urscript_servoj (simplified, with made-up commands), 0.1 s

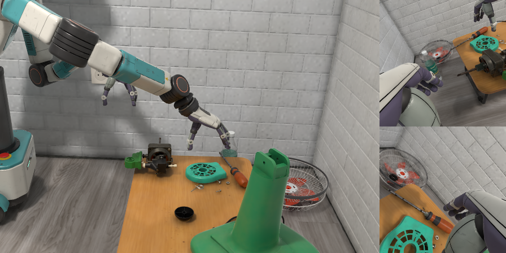R joints 100 56 -103 77 46 -32 55, 745 -386 379, 5 -7 -100, 100 -5 5, 93, tips 15 -10 122, 22 104 119, 4 105 123, -12 106 120, -28 101 99. L joints 30 1 -44 123 -8 -87 48, 483 -99 422, -7 -33 -94, -100 4 5, 88, tips 15 4 122, 21 -98 120, 4 -99 123, -13 -100 119, -28 -98 101. Torso joints 7. Camera 435 -1469 951, 20 89 -41, 98 -20 4
right: servoj([1.7516, 0.9714, -1.7980, 1.3419, 0.7983, -0.5521, 0.9520])
right: rq_move(0)
right: set_thumb([0.015, -0.010, 0.122])
right: set_index([0.022, 0.104, 0.119])
right: set_middle([0.004, 0.105, 0.123])
right: set_ring([-0.012, 0.106, 0.120])
right: set_little([-0.028, 0.101, 0.099])
left: servoj([0.5319, 0.0235, -0.7739, 2.1495, -0.1420, -1.5208, 0.8303])
left: rq_move(14)
left: set_thumb([0.015, 0.004, 0.122])
left: set_index([0.021, -0.098, 0.120])
left: set_middle([0.004, -0.099, 0.123])
left: set_ring([-0.013, -0.100, 0.119])
left: set_little([-0.028, -0.098, 0.101])
set_torso([0.007])

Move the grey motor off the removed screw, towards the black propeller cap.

right: servoj([1.7521, 0.9748, -1.7973, 1.3531, 0.7973, -0.5605, 0.9550])
right: set_thumb([0.015, -0.009, 0.122])
right: set_index([0.022, 0.103, 0.119])
right: set_middle([0.004, 0.104, 0.123])
right: set_ring([-0.012, 0.105, 0.120])
left: set_index([0.021, -0.098, 0.121])
left: set_middle([0.004, -0.100, 0.123])
left: set_ring([-0.012, -0.100, 0.120])
